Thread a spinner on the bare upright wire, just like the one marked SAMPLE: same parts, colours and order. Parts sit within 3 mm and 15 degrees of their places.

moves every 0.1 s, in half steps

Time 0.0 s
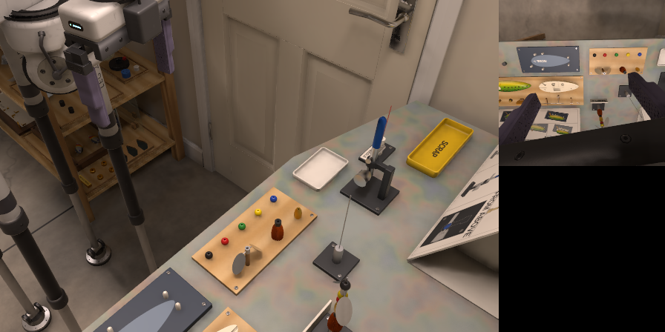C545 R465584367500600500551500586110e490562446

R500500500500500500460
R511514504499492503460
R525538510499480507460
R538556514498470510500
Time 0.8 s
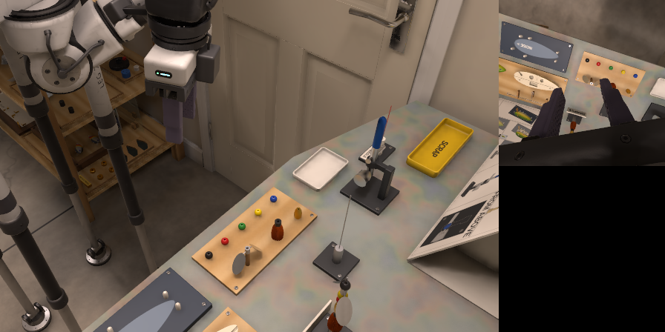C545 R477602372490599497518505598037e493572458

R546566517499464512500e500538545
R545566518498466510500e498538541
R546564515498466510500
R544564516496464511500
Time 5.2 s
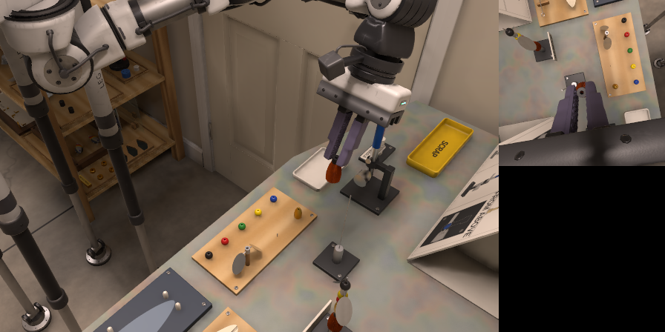C545 R530619374473592471427500568011e497588461

R547506488
R518506496
hold
hold
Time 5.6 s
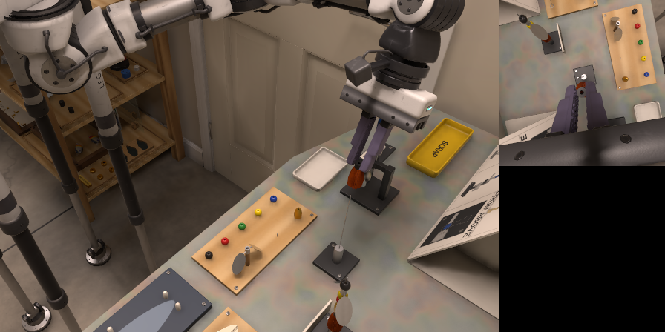C545 R538619371473592471427500568011e499588457

R495502485
R488504470
R488506472
R496508487e500496496
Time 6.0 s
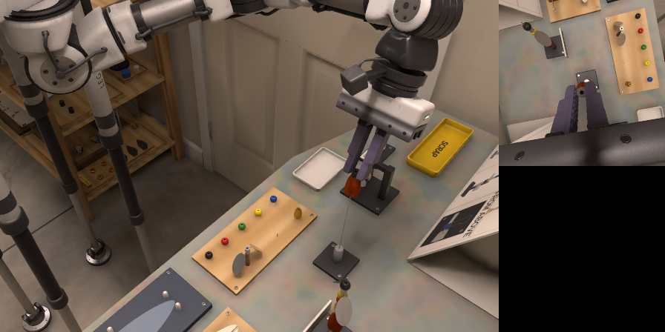C545 R536620367474592472427500568011e499588455

R498512496
R500516500
R500530500
R500548500
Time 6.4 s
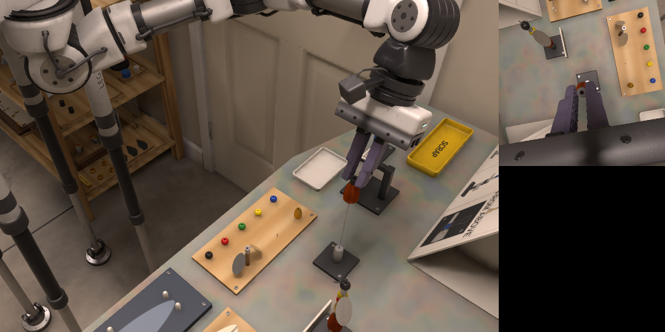C545 R536624367474592471427500568011e500589455

R500570500
R501586502
R501594502
R500594500
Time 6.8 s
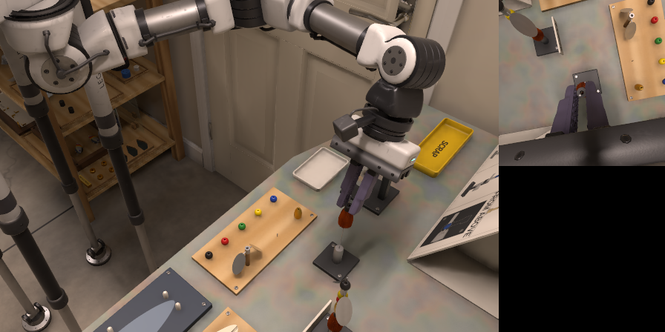C545 R536640367473592471427500568011e501598458

R500582500
R500566500
R500538500
R500518500500500500515
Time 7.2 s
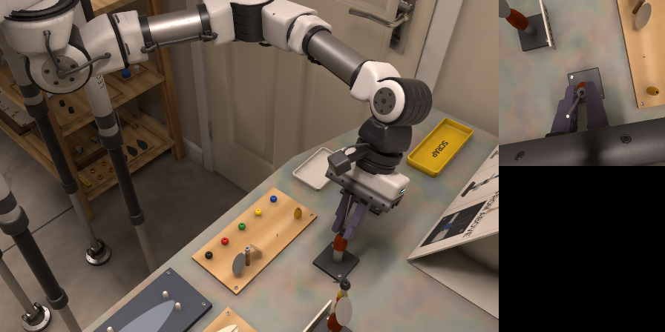C545 R536654367473592471427500568011e501605459

R500506500
hold
hold
hold
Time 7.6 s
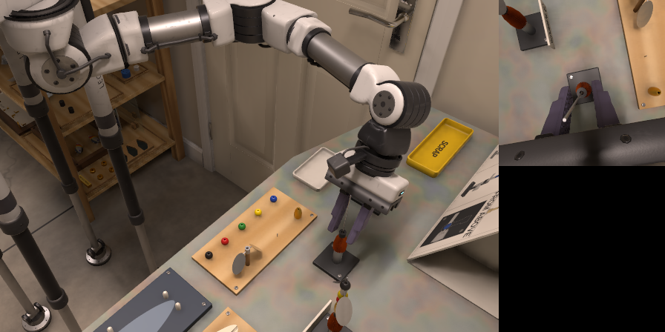C545 R536655367473592471427500568025e501605459

hold
hold
hold
R507466519
R509440540
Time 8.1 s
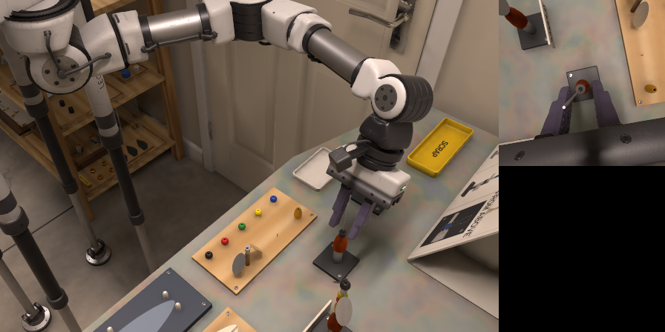C545 R537650369474592471427500568026e501604459

R481456561
R444500568
R432540570
R439562566e459524579
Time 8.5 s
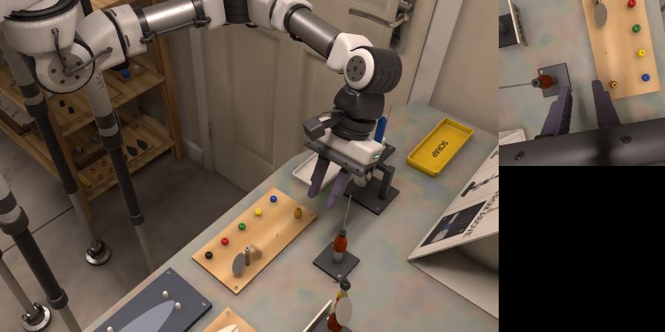C545 R527652383474592471426500568026e494603474

R449572554
R461568542
R476542523
R491516509
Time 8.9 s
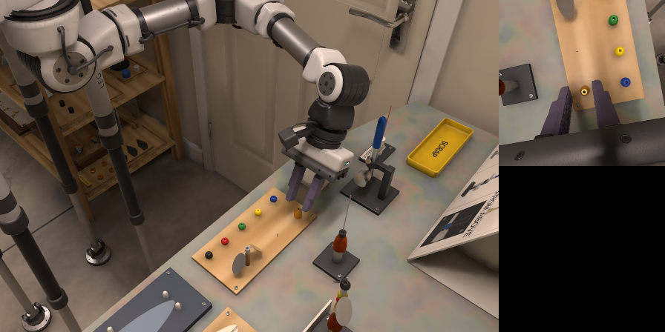C545 R520663390474592471426500568026e488609484

R498502501
hold
R500502500
R500518500
R500534500
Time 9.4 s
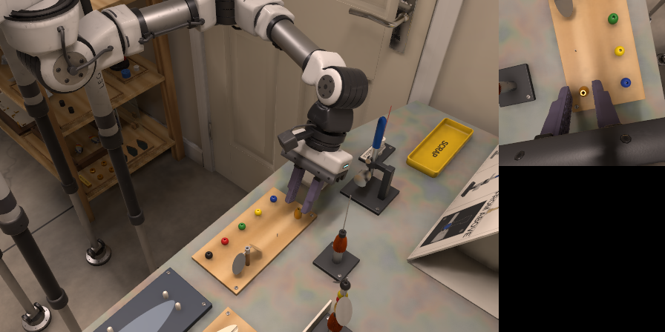C545 R520666390473592471426500568026e488609484

R500540500
R500532500500500500483
R500520500
R500510500
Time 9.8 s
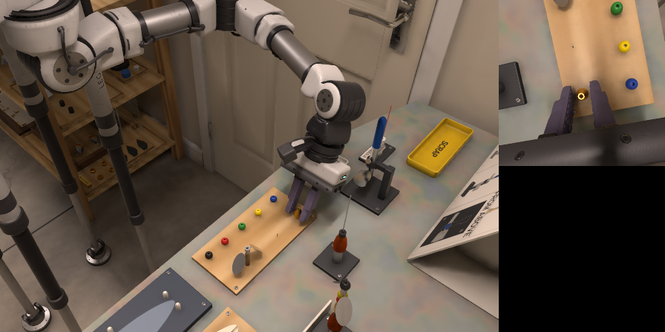C545 R520671390473592471426500568015e488613484

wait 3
R500502500500500500494
hold
hold
R501468497
R503432496
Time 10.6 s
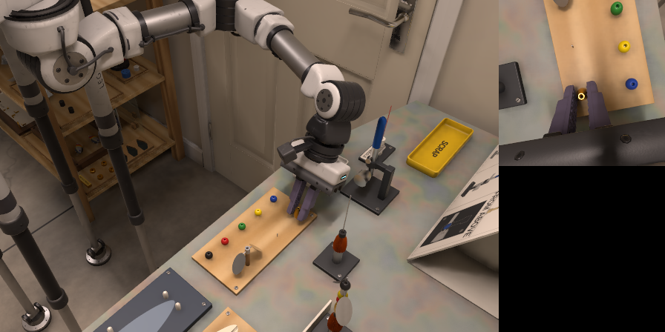C545 R520669390473592471426500568014e488612484

R505402493
R507392487
R510390484
R513392480
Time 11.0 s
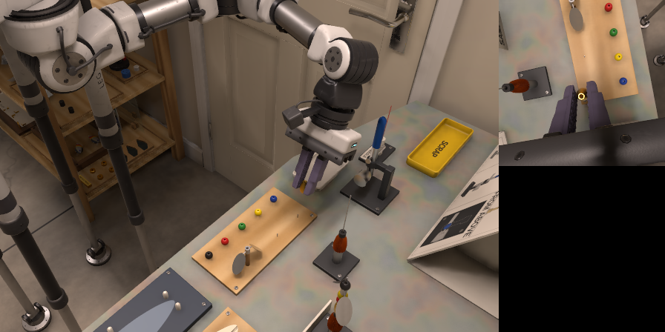C545 R522648388474592471426500568014e490602482

R518396473
R526404458
R539430438
R550458421
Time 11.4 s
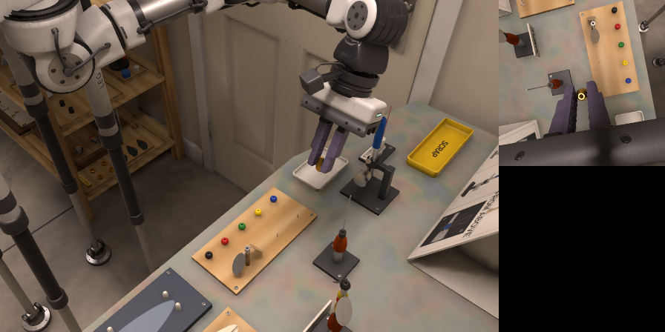C545 R527629380473592471427500568014e494592471

R551486423
R543500434
R526504463
hold
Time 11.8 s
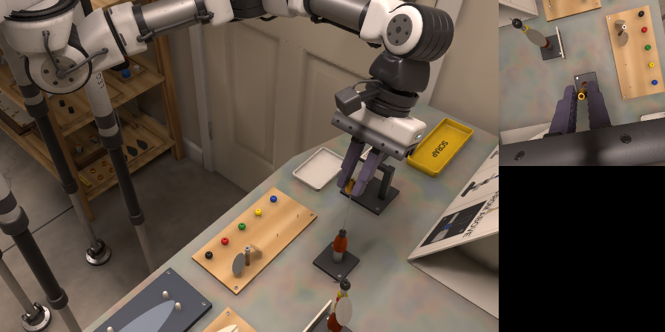C545 R535627366473592472427499568014e500591456

hold
hold
R500508500
R500518500
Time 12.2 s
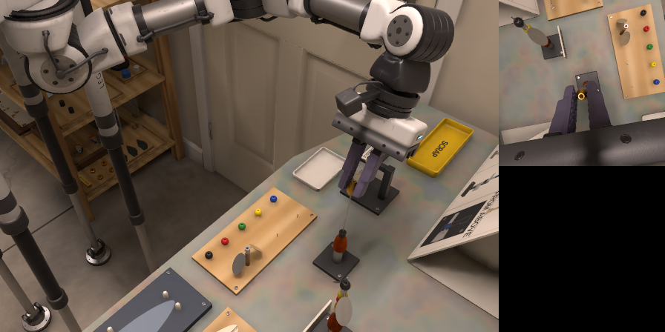C545 R535627366474592471426500568014e500591456

R500530500
R500544500
R500564500e501526511
R500582500e504532507
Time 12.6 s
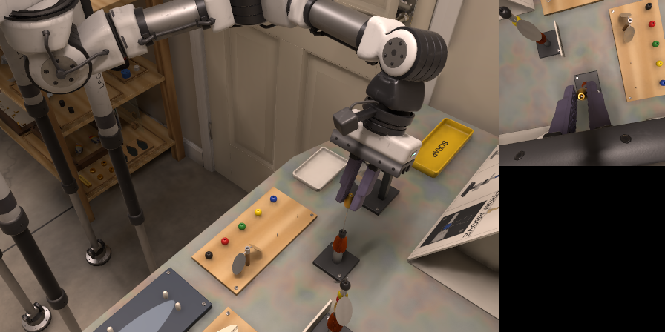C545 R535636366473592471427500568014e500595457

R500582500
R500568500
R500542500
R501520502500500500512
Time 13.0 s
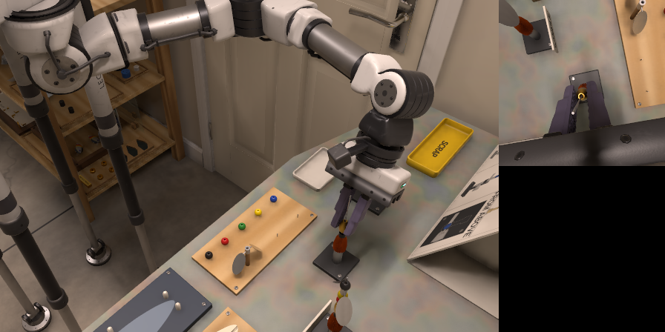C545 R535651366473592471427500568014e501602458

hold
R500502500
hold
hold
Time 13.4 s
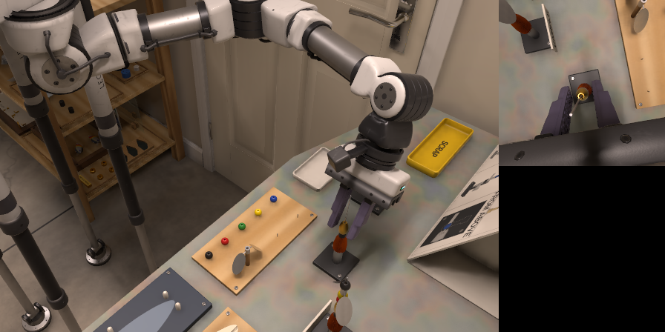C545 R535651366473592471426500568026e501602459

hold
hold
hold
R511464513
R516432528
